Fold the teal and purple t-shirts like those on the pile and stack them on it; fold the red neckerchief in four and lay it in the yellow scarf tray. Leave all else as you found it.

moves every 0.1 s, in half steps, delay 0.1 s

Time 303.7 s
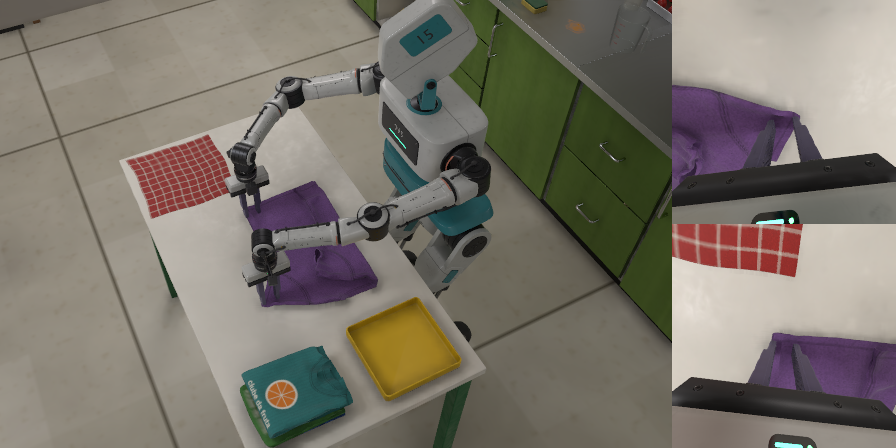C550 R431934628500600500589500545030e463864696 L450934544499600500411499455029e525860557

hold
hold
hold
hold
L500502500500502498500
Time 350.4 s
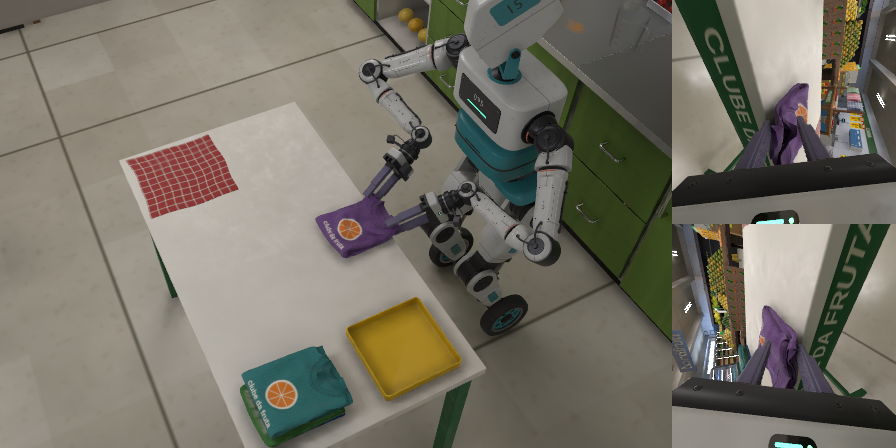C550 R526927635436547439543587522048e532881740 L541927605413546485457412479047e643888554

R500508500508500483500 L500506500508500483500
R502508502503500492492 L504508503505500491492
R504506503501500496500 L504508503
R506508503500500498492 L504508501500500500492
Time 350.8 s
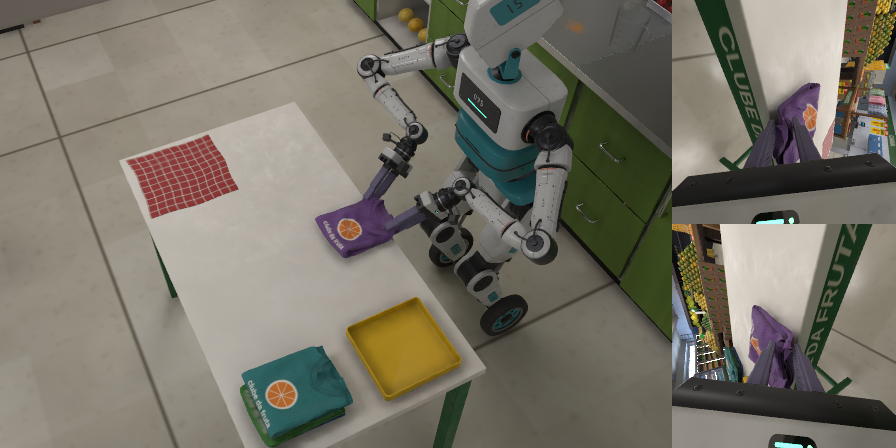C550 R526928636442557441553581526032e530877740 L542928605419557488448419473032e641884553

R506508503 L506508503
R504508503500500500492 L504508503500500500492
R506508503 L504508503
R506508503500500500493 L506508503500500500493
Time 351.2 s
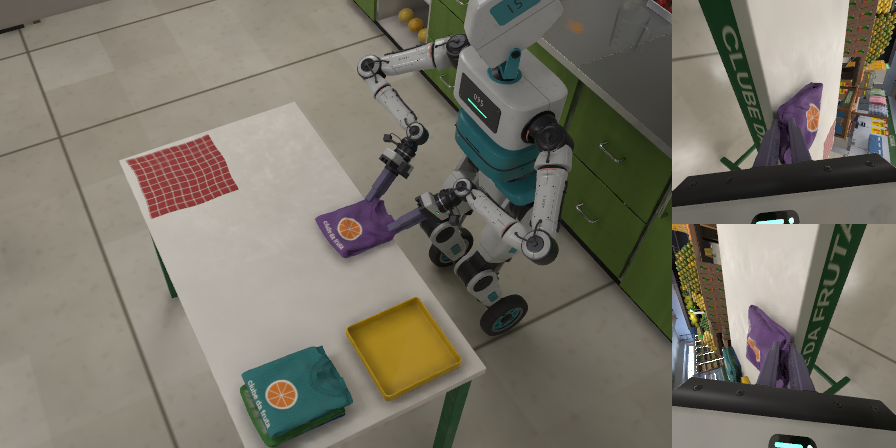C550 R527930636442557441553581526016e530877740 L542930606418557488448419473016e641885553

R506506501 L506508503
R504508503500500500495 L506508503500500500495
R504508503500500500495 L504506501500500500495
R504508503 L504506501
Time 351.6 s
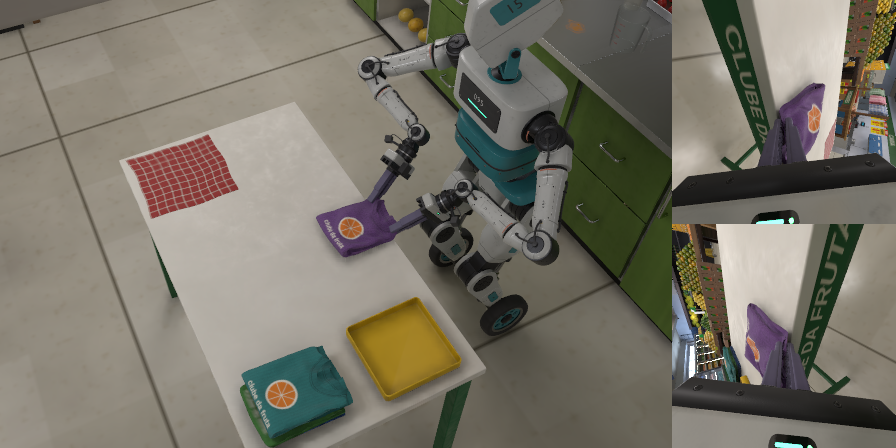C550 R528931636442556441553581526008e531879741 L543931606418556488448419474007e642886554

hold
L502504500
hold
hold
L500504500
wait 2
R502498502502500498500 L500494500
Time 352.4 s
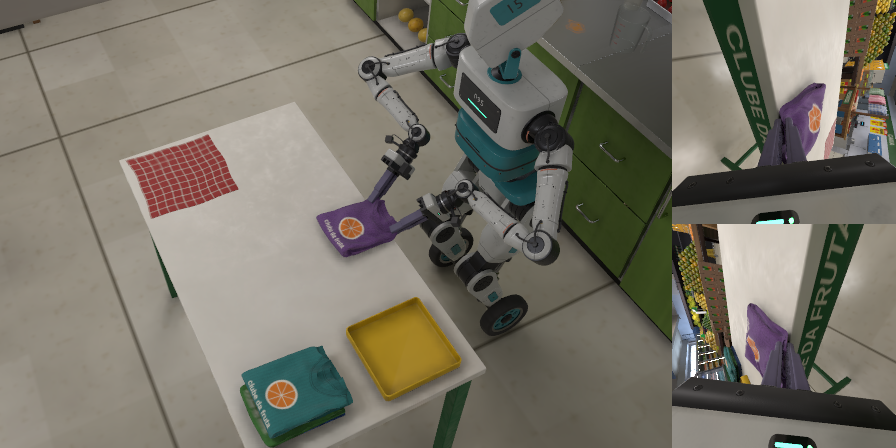C550 R528931636442556441552581526008e531879741 L544931606418556488448418474007e642886554

R500488502 L498484498500500500500
R494476499502500500500 L496474497
R490466497501500504500 L493464495500500502500
R487456494499500504500 L487454492497498504500
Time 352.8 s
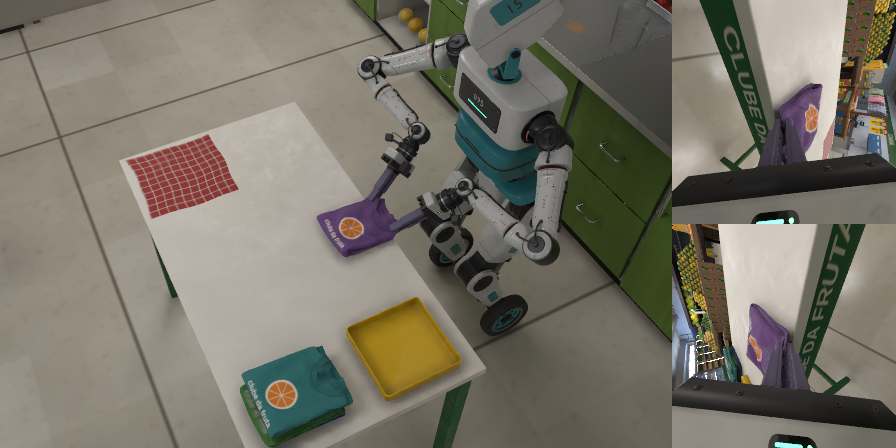C550 R528928637442556441552581526007e530878741 L543928606418556488448418474007e642885553

R483448490497500504500e489470494 L483448492497498504500
R478444487497500506500 L477442491497500504500
R472442484497500506500 L474440486497500506500e481470491
R468442483497500506500 L470442484497500506500
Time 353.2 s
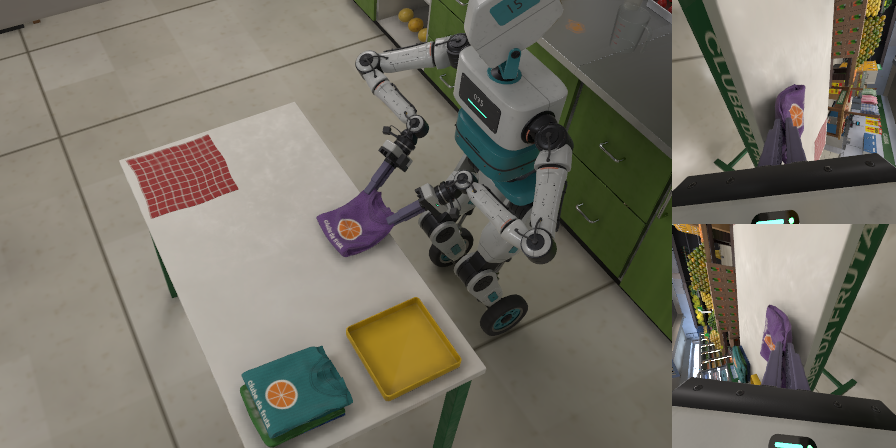C550 R524917634440554441549583525007e528872740 L540917604417553486451417475007e639881552

R466442483497500506500 L468444483497500506500
R468444483497500506500 L466444483499500506500
R468444483 L466442483499500506500
R466446483497500504500 L468444483497500504500
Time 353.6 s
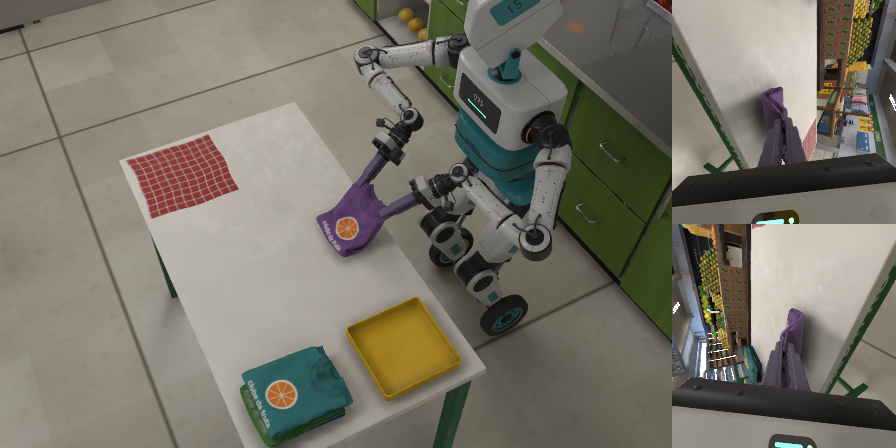C550 R517905631438550440546586524007e526866739 L533905601414550486454414477007e635875550

R466446483e495466493 L466446483497500504500
R466446483499500504500e493460493 L466446483
R466444481e495466493 L466444481499498504500
R470444484498500502500e497470495 L470444482
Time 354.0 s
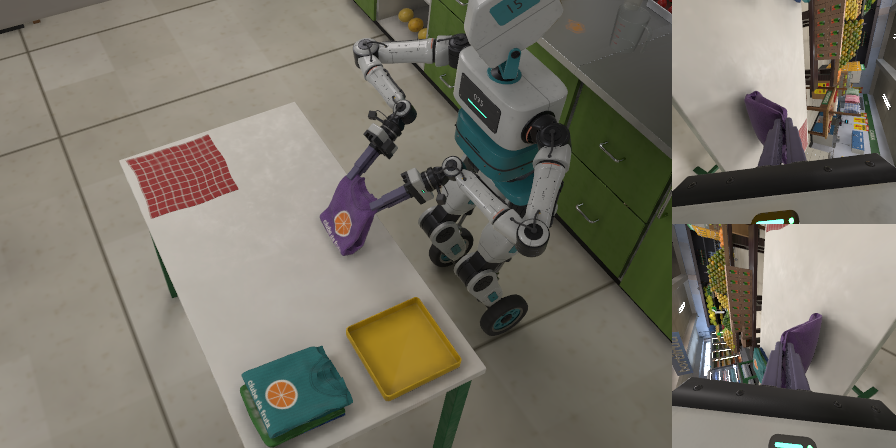C550 R509893627437548439544587523007e525858738 L525892597413548485456413478007e631869550

R472444484497500504500e497470495 L472442484497500504500
R474442486 L474440486497500504500e486466498
R476438486498500502500 L474438486499500504500e486466502
R477440489498500502500 L477440489e486470502
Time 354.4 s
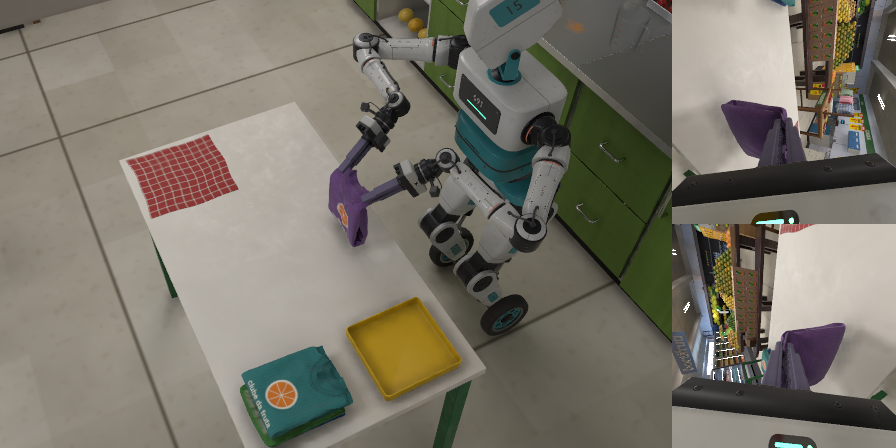C550 R503880624436547439542588523007e524851737 L519880594413546484458412479007e628863550

R481440491497500504500 L481440491500500502500
R487440494 L487440494499500504500
R493442495 L493442495497500504500
R497452495500500502500 L497452495
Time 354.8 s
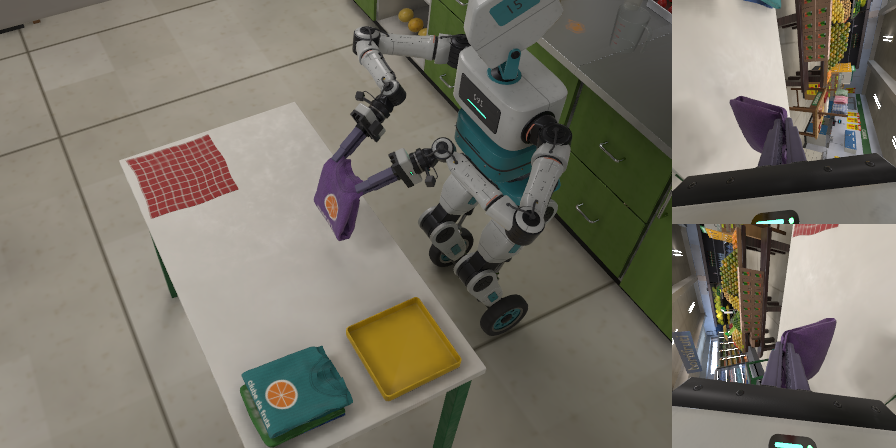C550 R499867622435545438541589521007e524845736 L514866592412544484459411479007e624856550

R496460497499500504500 L498460500500500502500
R498470500 L498468500
R498478500 L498478500500500502500
R498488500 L500488500
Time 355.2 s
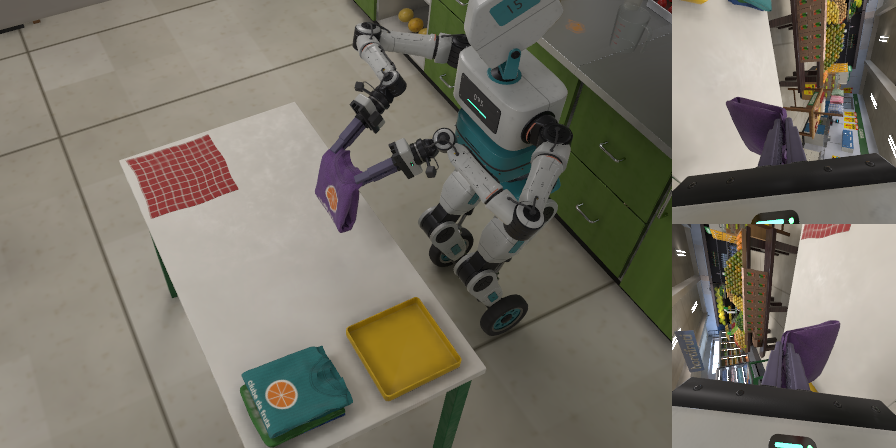C550 R498858621435544438540589521007e525840735 L514857591411544484460411480007e623852550

hold
hold
hold
hold
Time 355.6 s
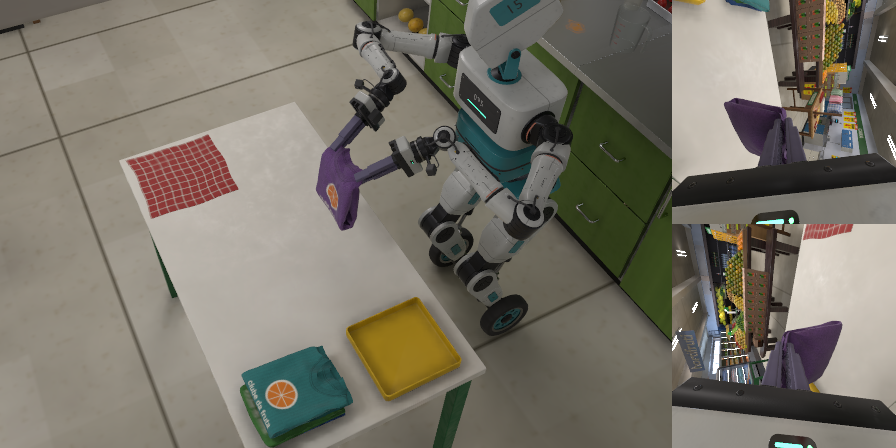C550 R498856621435544438540589521007e525840735 L514856591411543484460411480007e623851551

hold
hold
hold
hold
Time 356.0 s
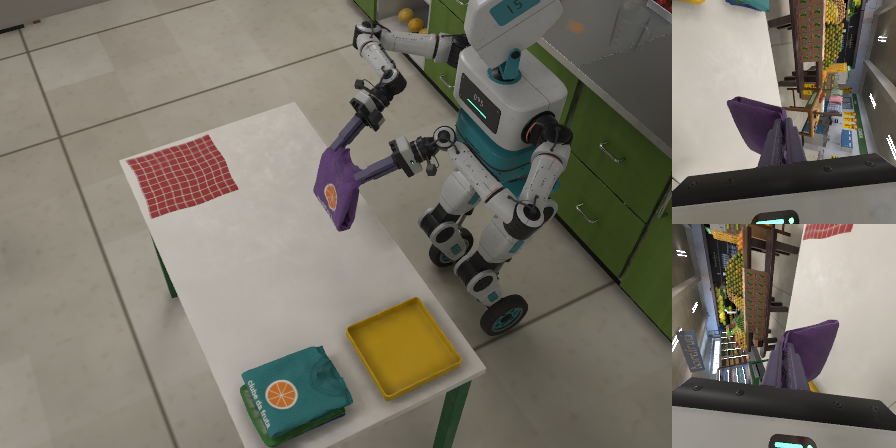C550 R498857621435544438540589521007e525840735 L514856591411543484460411480007e623851551

hold
hold
B501500501
B501500505
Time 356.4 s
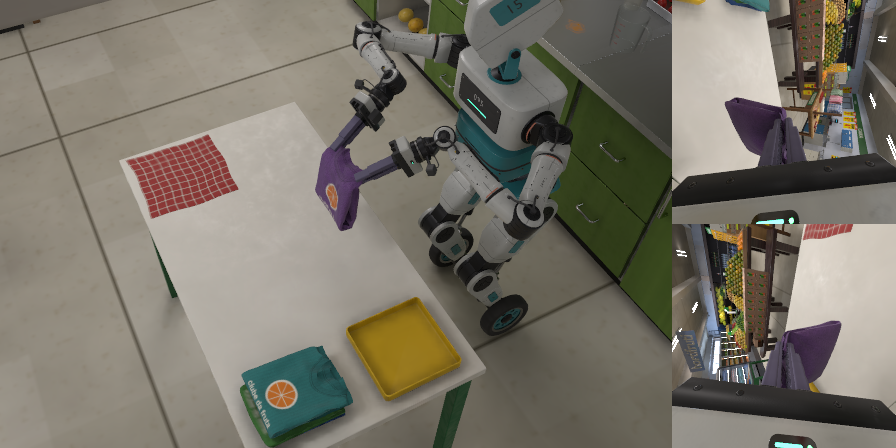C550 R498857621435544438540589521007e525840735 L514856591411543484460411480007e623851551

B502500512
B504500520
R502500498 L500500498 B505500527
B506500535
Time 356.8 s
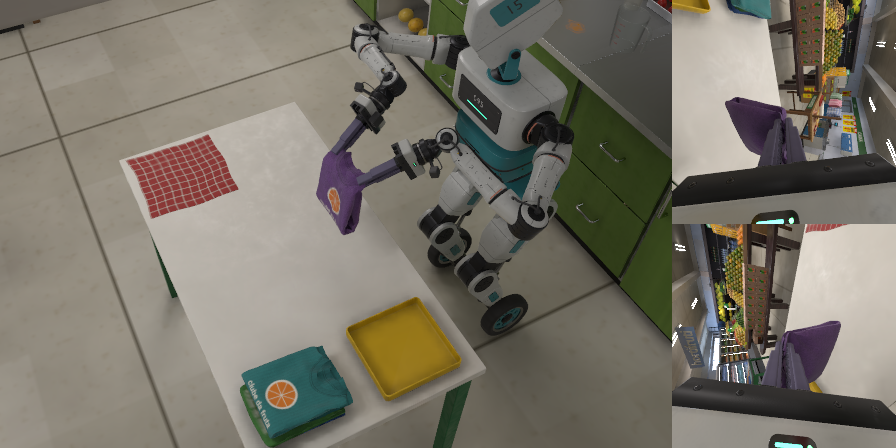C550 R499856616437544436539589523007e522840730 L516856587412543481461411478007e626851550

B507500542
R500500498 L502498498 B508501548
R500500498 B510501553
B511500559
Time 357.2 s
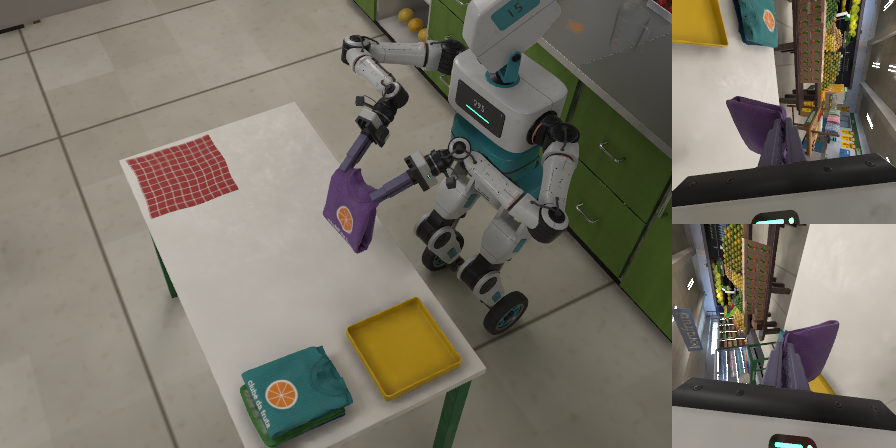C550 R506857597445544429536589527007e514840713 L526856570415543470464411474007e640852547

B511500565
L500500500500498500500 B512501569
R502498498 L502500498 B513501573
B513501576
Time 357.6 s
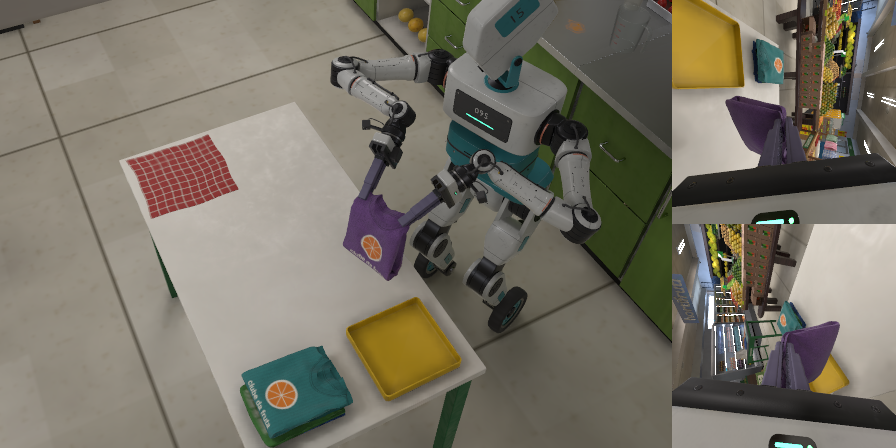C550 R520857570460544419530589534007e506840685 L546856547423543454470411467007e662851547

B513501579
B514501580
B514501581
B514501582
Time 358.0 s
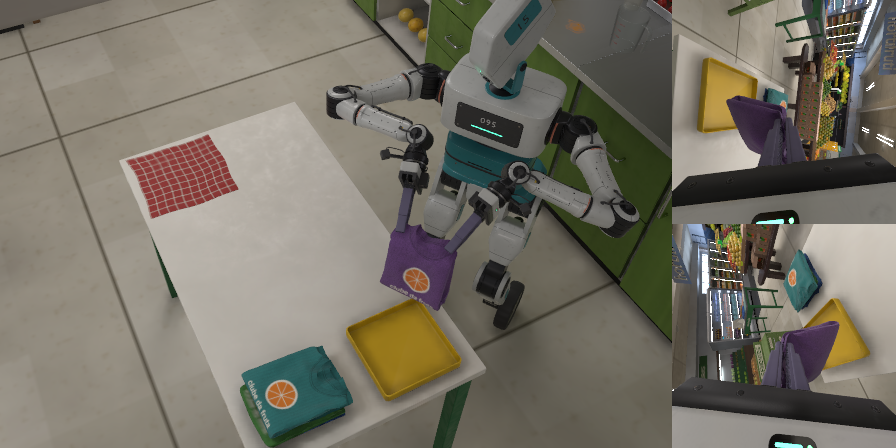C550 R546856541481544412521589540007e503840649 L576856525436543436479411461007e688851553

B514501582
B514501581
B514501579
B514501576
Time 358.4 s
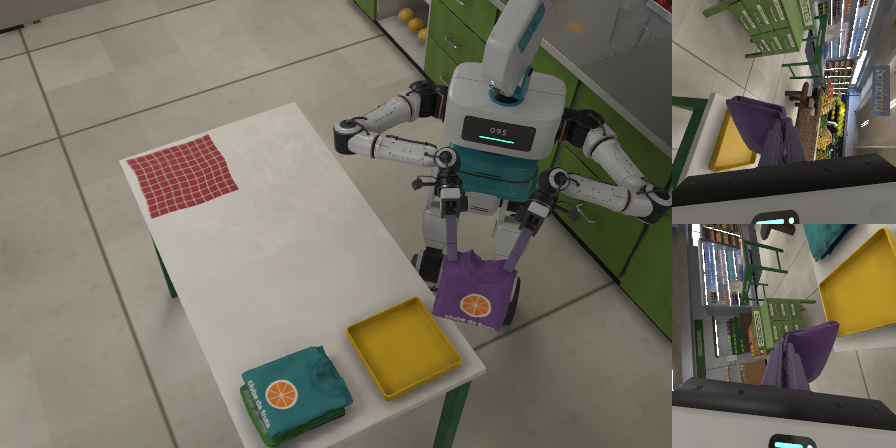C550 R578856518503544410510589544007e510840613 L611856510454543422489411457007e713851566

B513501573
B512501570
B511501566
B511501560
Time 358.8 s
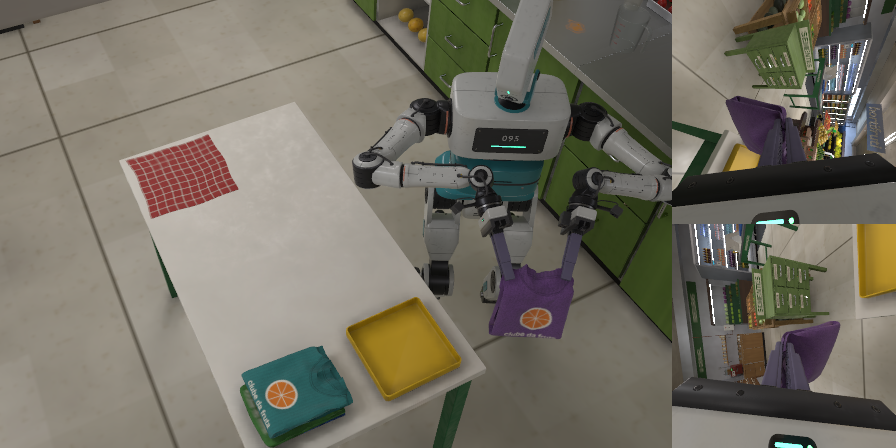C550 R612857505524544413500589545007e524840582 L645856505473543414499411455007e732851582

B510500554
R498500500 L498500500 B508500549
B507500543
B506500536
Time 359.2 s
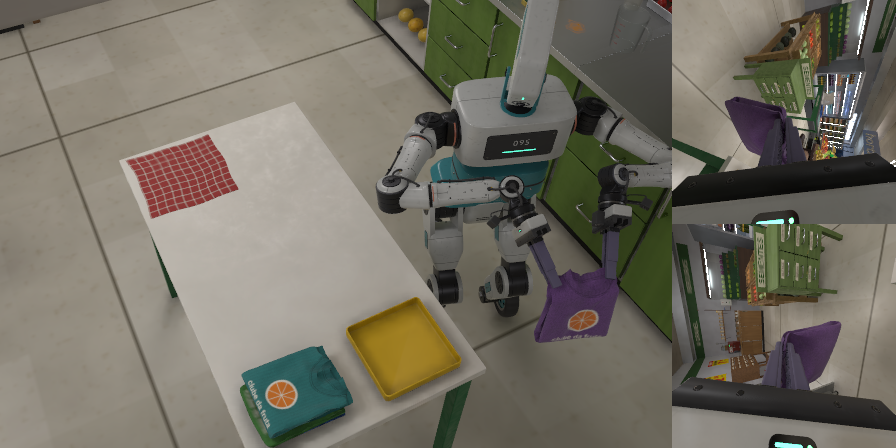C550 R638857500538544419493589544007e539840561 L672856506488543411507411456007e744851597

B505500528
R498500500 L498500500 B504500521
R498500502 B503500514
R496500499 L498500500
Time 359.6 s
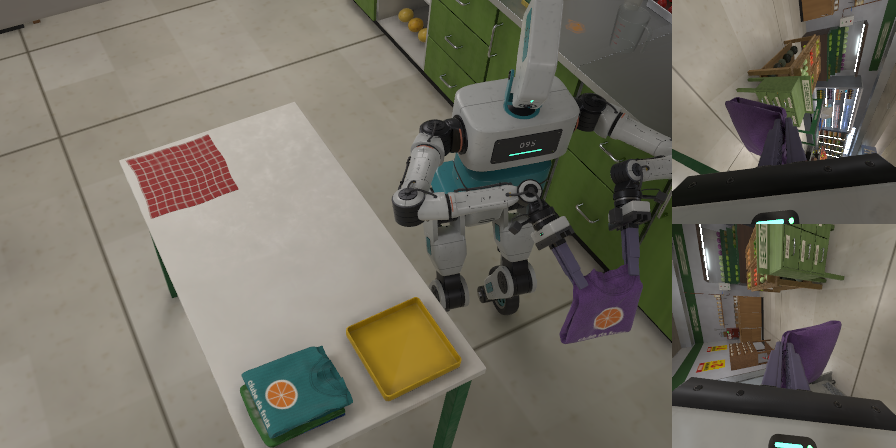C550 R653856500545544422489589544007e548840552 L685856509496543410511411457007e749851606

B501500498
B504500490
R500500500 B508500481
B511500472
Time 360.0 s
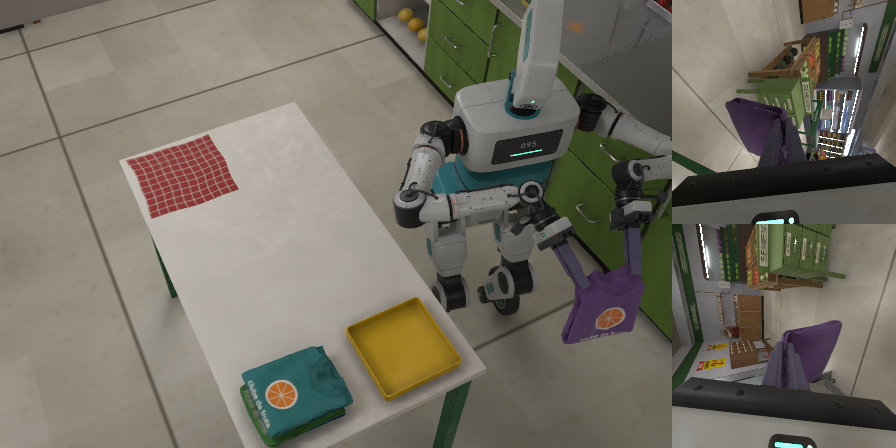C550 R652856499545544422489589543007e548840551 L685856508496543410511410457007e749851604

R498502500 L498500498 B514500465
B517499458
L498500498 B521499450
R498500498 B523499443
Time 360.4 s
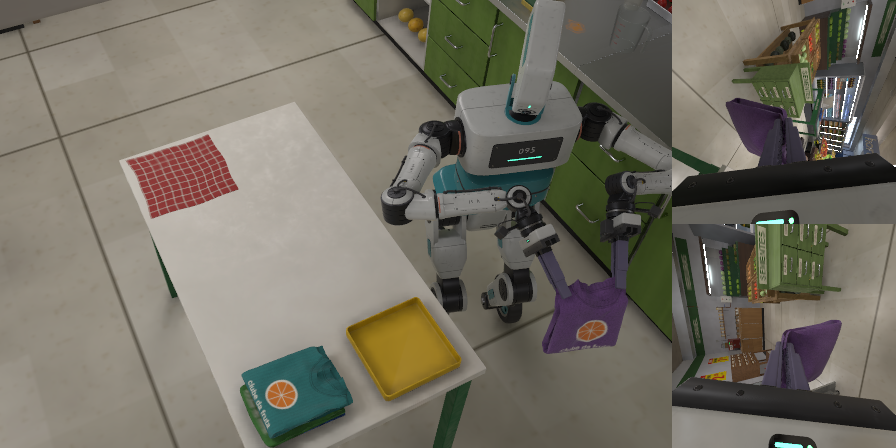C550 R637856492537544418493589544007e539840554 L671856497487543411506410456007e745851586

L498500500500502500500 B525499438
B527498433
R498500500 L498500500 B529498428
B531498424
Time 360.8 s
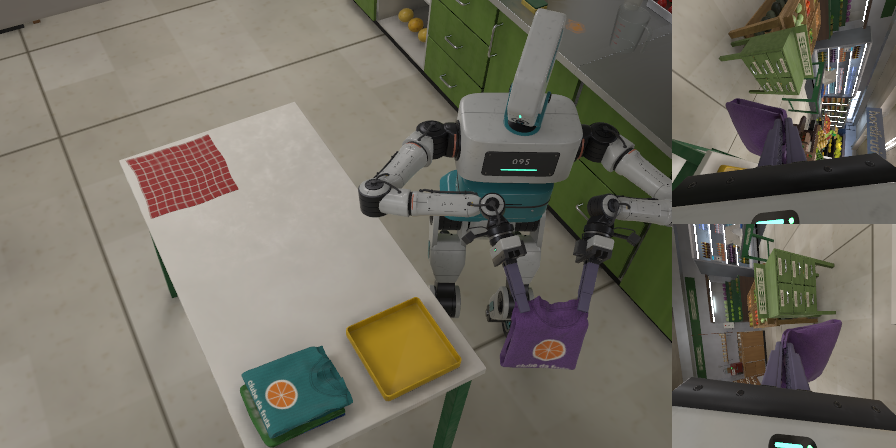C550 R609856481521544412502589545007e523840561 L642856480469543415497410456007e732851554

B532498422
B532497420
R500500502500502500500 B532497419
B532498419
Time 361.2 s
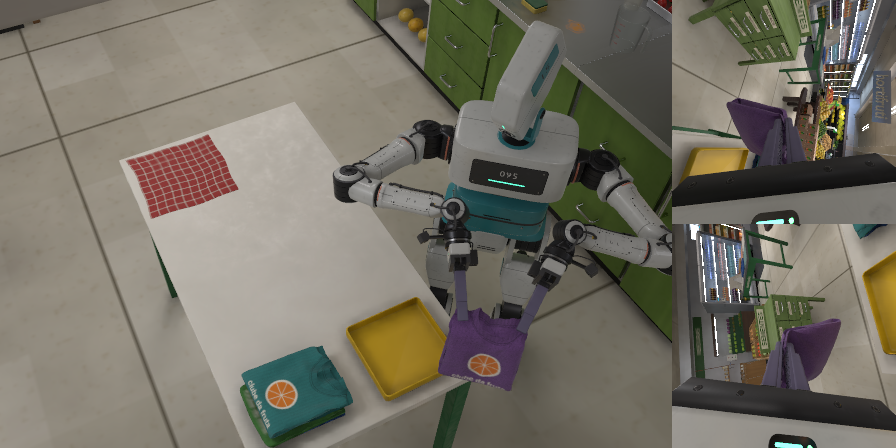C550 R570857477499544410512589543007e507840575 L603856467450543425487411457007e707851518

B532498420
B532498422
B531498424
B529498428
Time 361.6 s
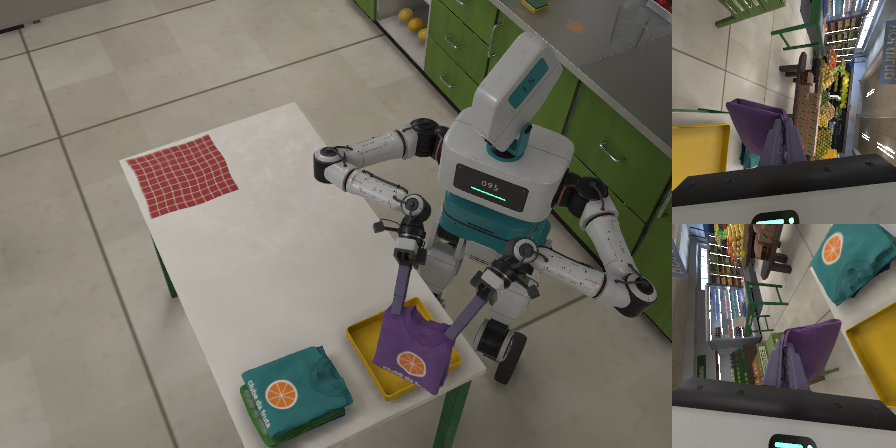C550 R531857482477544413523589539007e494840592 L560856465433543439477411462007e674851488

B527498432
B525498438
B523499443
B520499450
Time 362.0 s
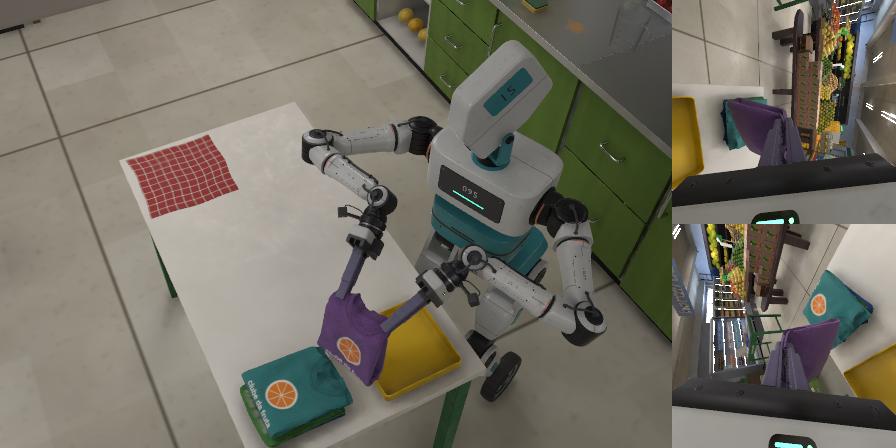C550 R499857494459544420530589533007e486840610 L524856471422543455469411467007e640851470

R502498498 L504498501 B517499457
B514500464
B512500472
L502500498 B508500481
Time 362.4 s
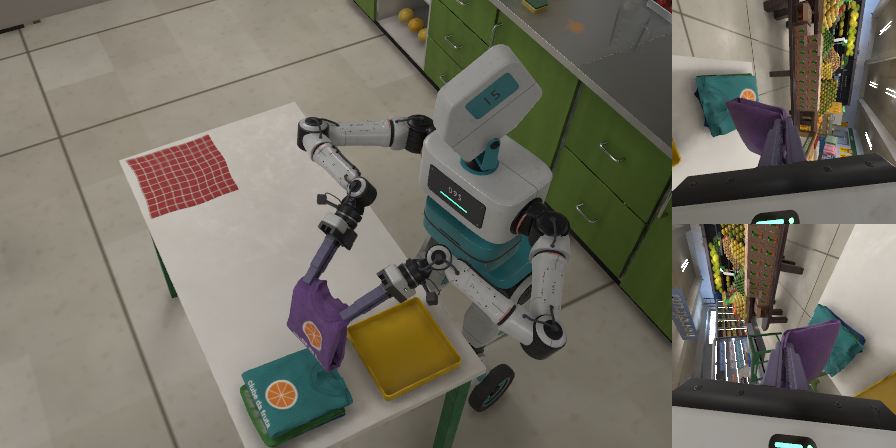C550 R480857505448544426535589529007e483840621 L502856479416543466465411472007e617851462

R500500498 B504500489
hold
L502498498
R502500500
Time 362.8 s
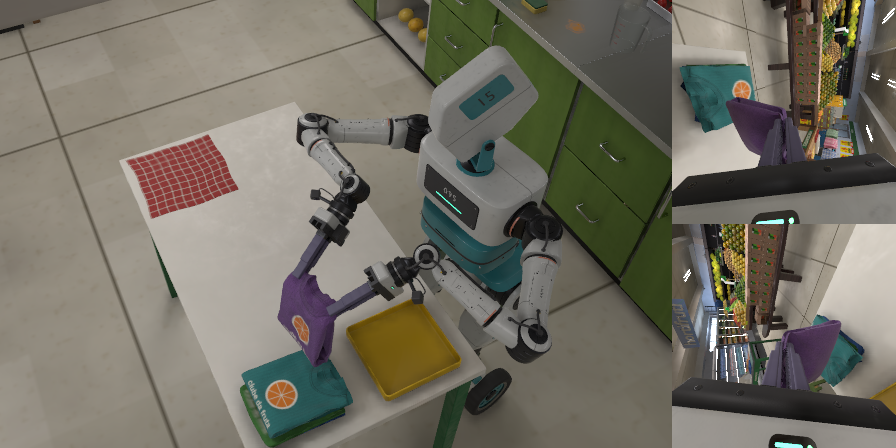C550 R475856508446544428536589527007e483840624 L496856482415543469464411473007e610852460

L500500500
hold
hold
hold
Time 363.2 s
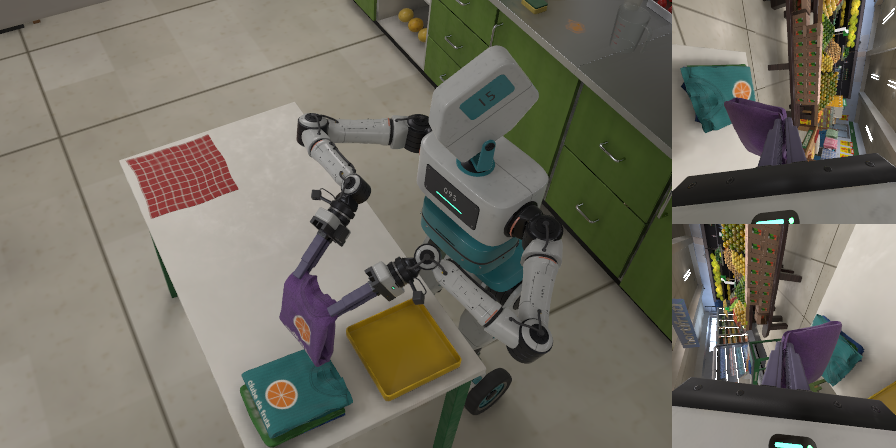C550 R476857508446544428536589527007e483840624 L497856481415543469464410473007e611852460

hold
hold
hold
hold
R495500495 L495500493
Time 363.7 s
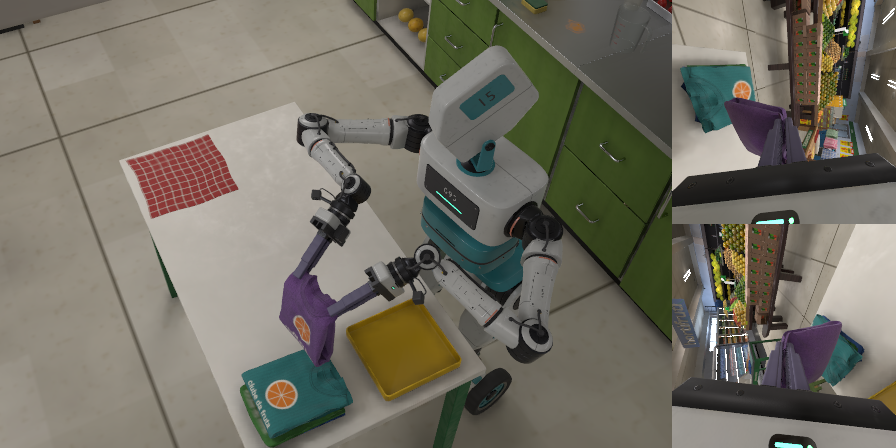C550 R476856508446544428536589527007e483840624 L496856481415543469464410473007e611852460

R490500488 L490500486
R487500480498502502500 L485500478498502502500
R482500473498504502500 L480500471498504502500
R476500466498504502500 L475500462498504502500
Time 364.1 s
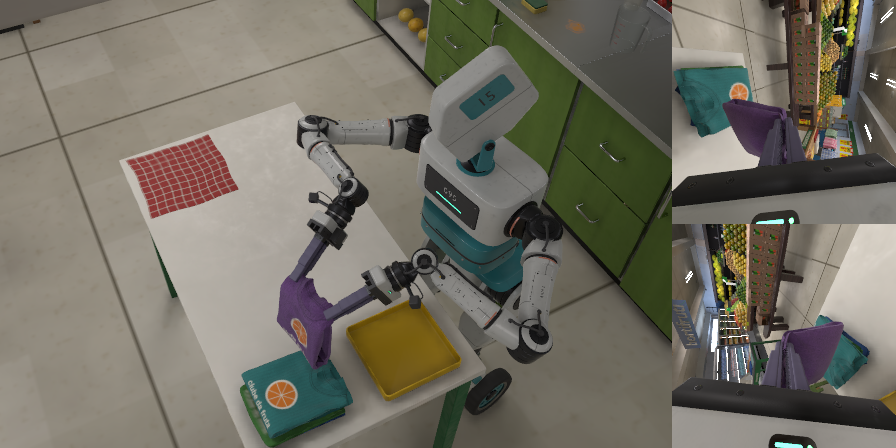C550 R473856505445543429535590526007e483840622 L494856478415542470465410474007e611852460

R473500462498504502500 L470500457497504504500
R471500462495504503500 L468502457497504504500
R471500462 L468502457498504502500
R471500462498504502500 L467502459498504502500
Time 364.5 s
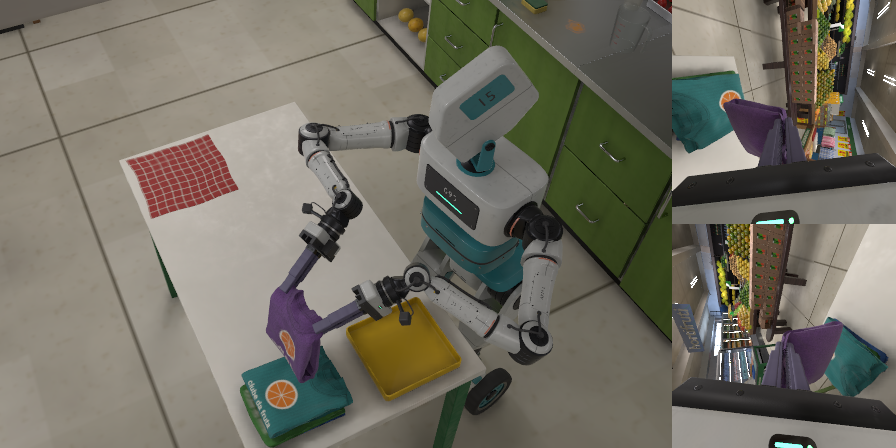C550 R467857497442541430534591524007e484841616 L487856469413540472466409477007e611853460

R471500462498504502500 L467502459497504504500
R473500462495504503500 L470502457497504504500
R473502464495504503500 L469504459497504504500
R473504464497504504500 L467506461497504504500
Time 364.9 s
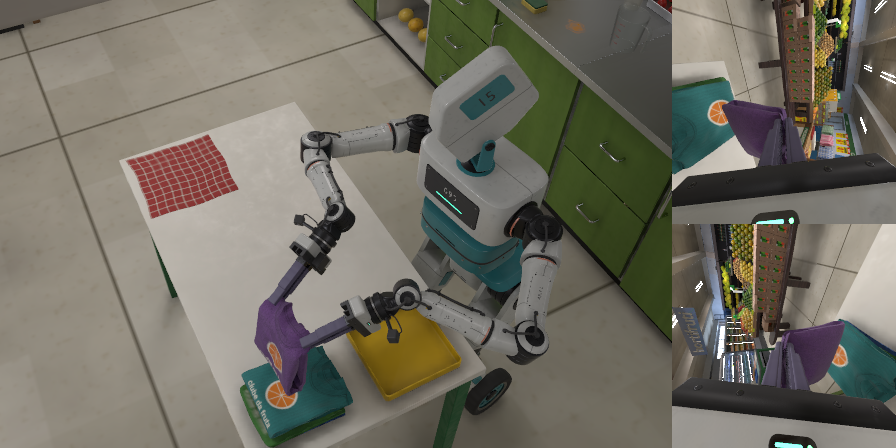C550 R461857488439538431534592521007e486842608 L480857459411538474467408479007e609854460

R473506464497506504500e513502467 L467508459497506504500
R473510464497506504500e515500464 L467512459497506504500
R473512464497506504500 L469514461498506502500e485502506
R472516466496506501500 L469516461498504502500e481500507
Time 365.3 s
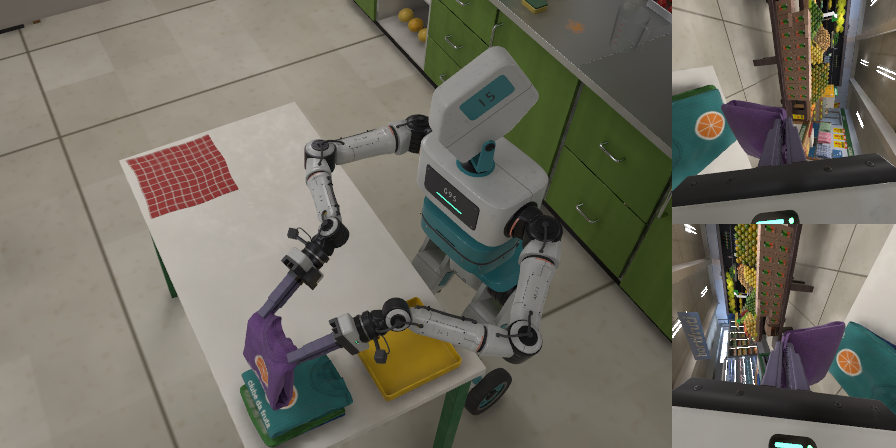C550 R455859480435536433532593519007e489843600 L472859451409536477468407481007e606855462

R474518466496504501500 L469516463497504504500e481496507
R478518471497504504500 L472520468497504504500e483502508
R481516475 L478514473498504502500e479506509
R486510482498504502500 L483510479e482508510
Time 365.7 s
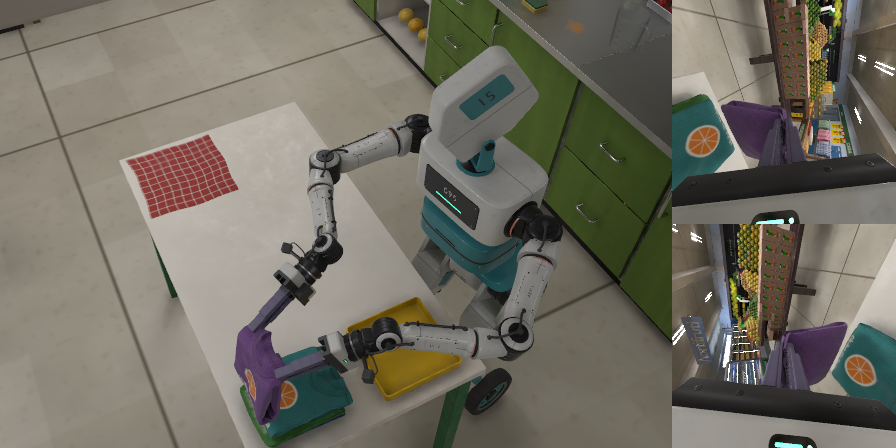C550 R449863473433534434531594517007e492845593 L466863443408534480469406484007e602855463

R490508488 L488506486500502502500e491500505
L495504493e496500501
R498500500
hold
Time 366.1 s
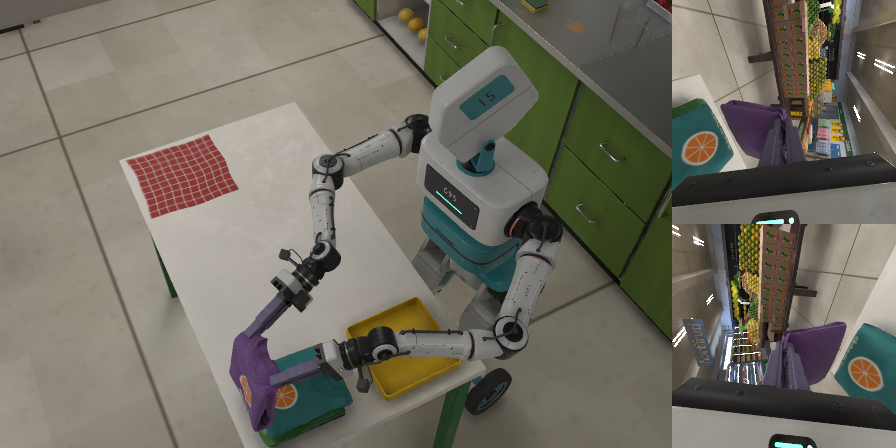C550 R447864470432533435531594516007e494846589 L463864440407533481470406484007e599856465

hold
hold
hold
hold
R502500500 L502500502
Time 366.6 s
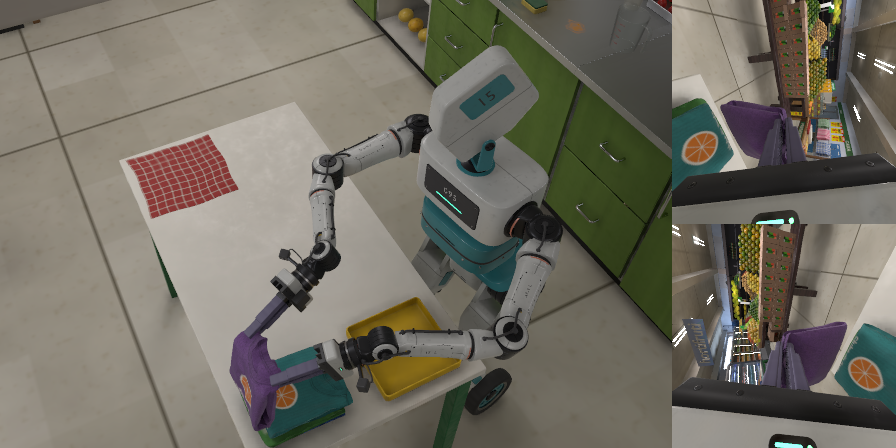C550 R447864471432533435531594516007e494846589 L463864440408533481470406484007e599856465

hold
hold
hold
hold
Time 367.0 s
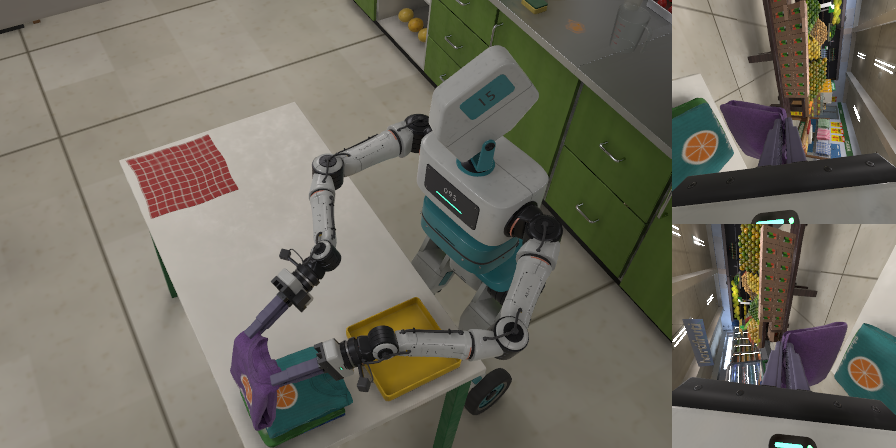C550 R447864471432533435531594516007e494846589 L464864441408533481470406484007e599856464

hold
hold
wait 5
R500506500 L500508498
R502514498 L502516498498500498500
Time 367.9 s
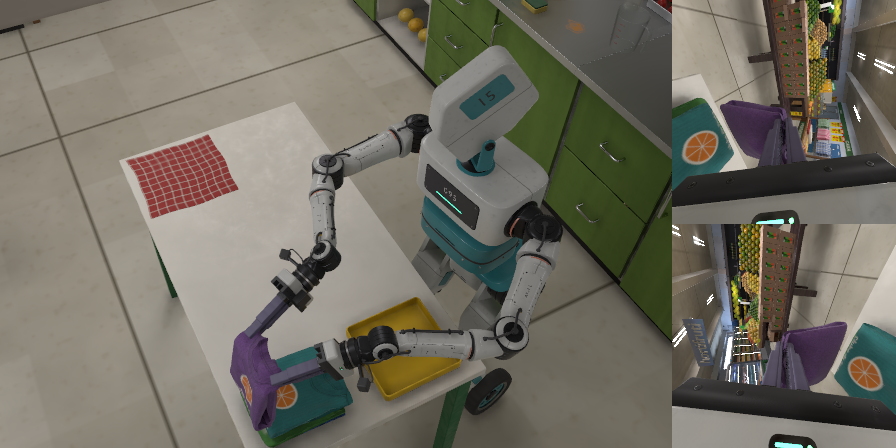C550 R447864471432533435531594516007e494846589 L464864441408533481470406484007e599856465

R505524497500500498500 L505524497
R506530497503500496500 L506530497500500498500
R508538499503500496500 L508538499503500496500
R512544504503502496500 L512542502503500494500
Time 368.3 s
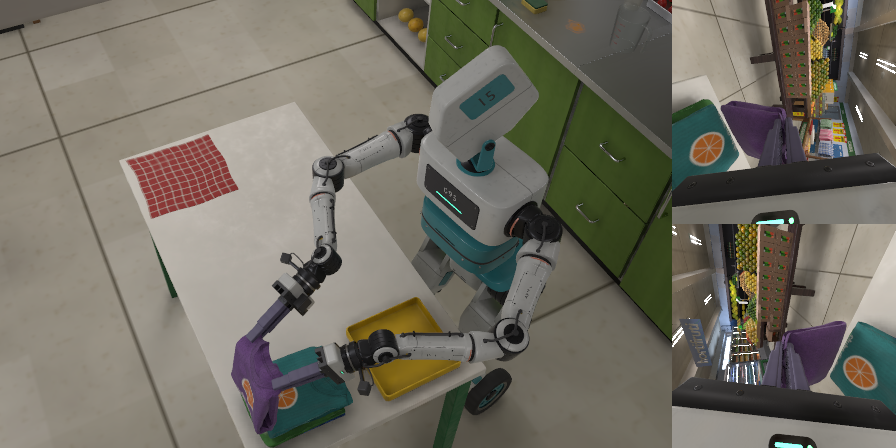C550 R448869470432535435532593517007e495849589 L465869440408534481468407484007e600858464

R517544508503502494500 L517544506503500492500
R525540512503500492500 L523542511503500492500
R526540516503500490500 L526540514503500490500
R526538516505500491500 L528538516505500491500
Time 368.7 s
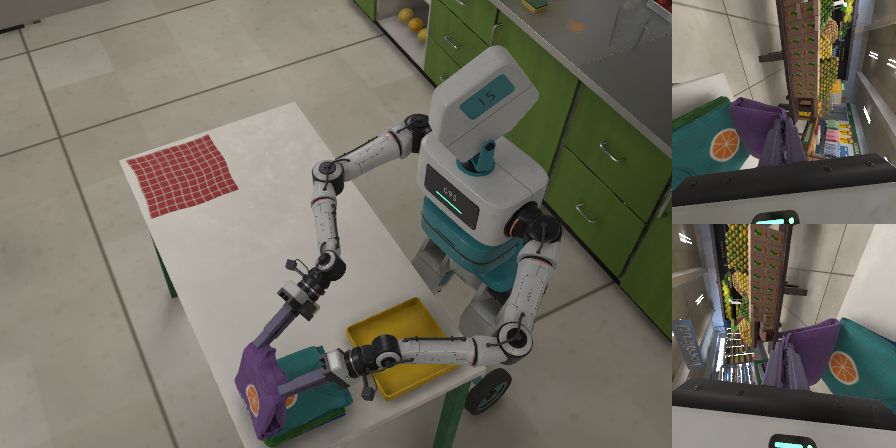C550 R452879472433539437536591519007e494853589 L468879441410539482464409481007e603861463

R528538516506500489500 L528538516505500491500
R530536516506500489500 L530538516506502489500
R532536519506500489500 L532536519506502489500
R532534517506500489500 L534536519506500489500
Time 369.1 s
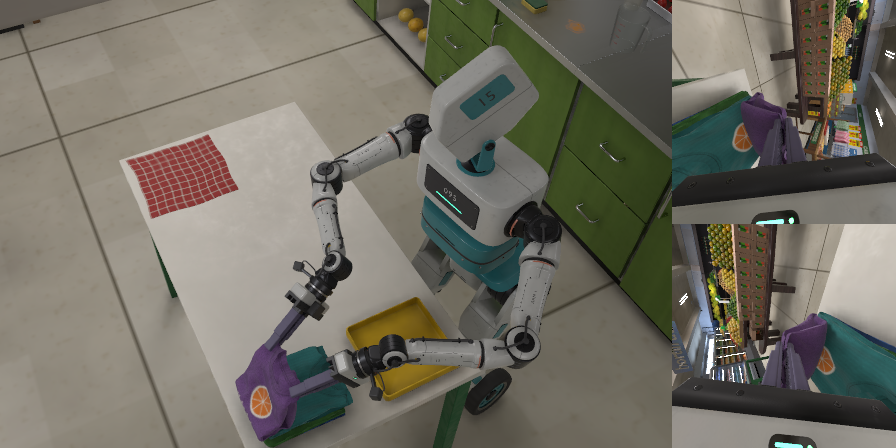C550 R458887475437547438543588522007e493855592 L474887445413546484457412478007e608863462

R530536516506502489500 L532536519506500489500
R530536516506500489500 L530536518506500489500
R530534518505500491500e497504508 L530536516504500488500e519496495
R530534518505500491500 L530534516503500490500
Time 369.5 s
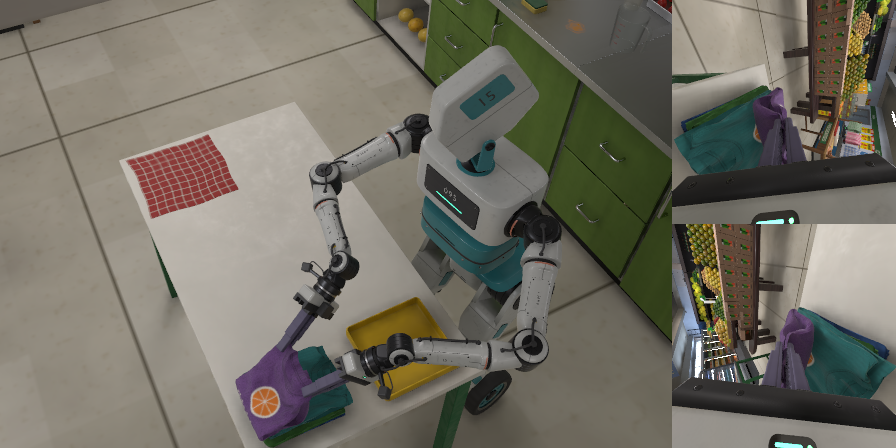C550 R465895479441554440549583526007e492858593 L482895449417554485451417474007e613864461

R526530514503500490500 L526528516505502493500
R523526511503500492500 L522526513505502493500
R517520510503500494500 L515520508503500494500
R511514508503500496500 L511514506501500494500
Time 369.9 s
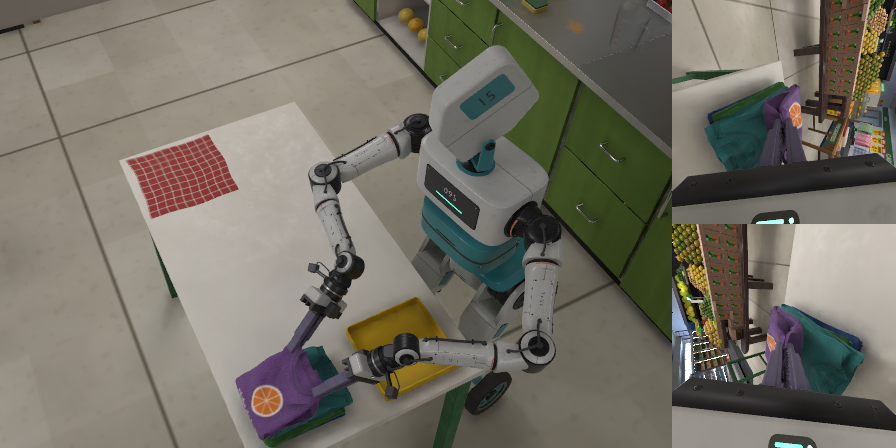C550 R471901482444559442554579528007e492860595 L487901452420559488446421472007e616864460

L505506505501500496500
R502502500
hold
hold
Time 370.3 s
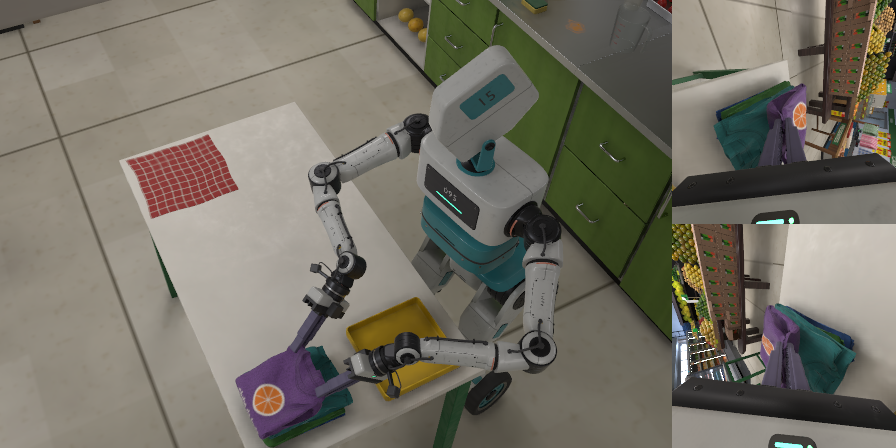C550 R473903483445560442555578529007e492860595 L489903453422561488444422471007e617865460

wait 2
R506500503500502498500 L506500501
R510502503 L510502503502500498500
R515504506502500498500 L515502508
R517506510503500496500 L519504511502502498500
R519506511 L521506511
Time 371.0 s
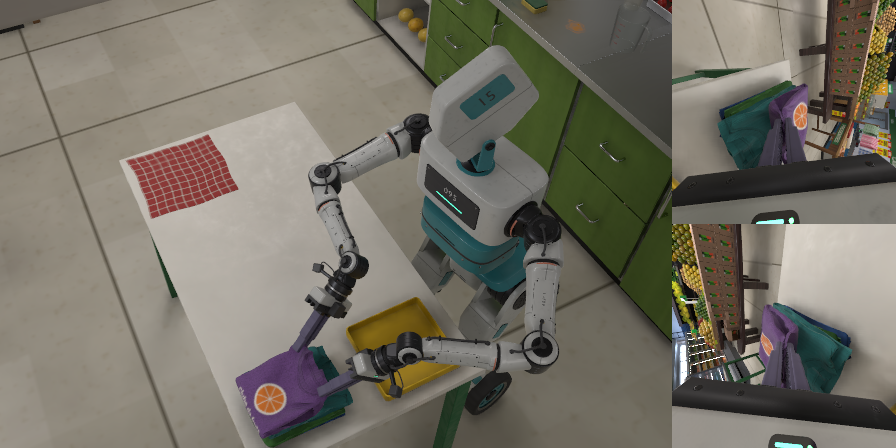C550 R475903484445561443556577529007e492860595 L491903454422561488444423471007e619865460

R521508509503500496500 L521508511503500496500
R521512511503500496500 L519514511
R521516511503500494500 L519516511503500496500
R517520508 L517520510503502494500
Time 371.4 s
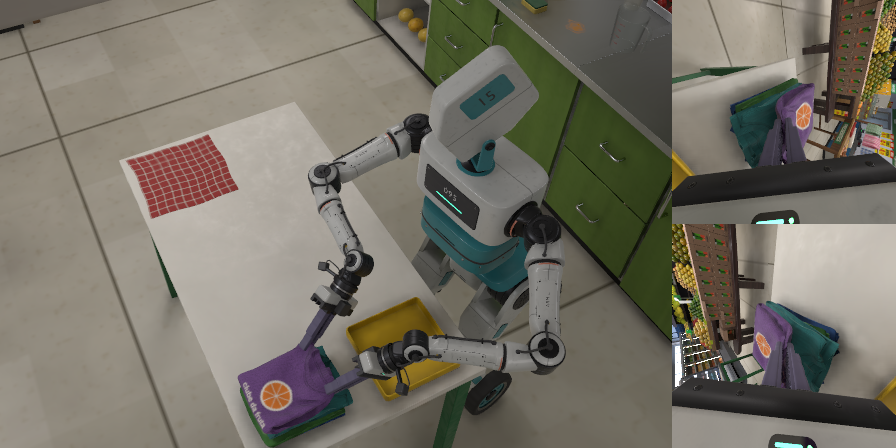C550 R479905486447563444558576530007e492861596 L495905456423563489442424470007e622865459

R515520506503500496500 L513520508
R513522506503500496500 L511522506503500496500
R509524505501500496500 L511524506503500496500
R507524505501500496500 L507524505503500496500
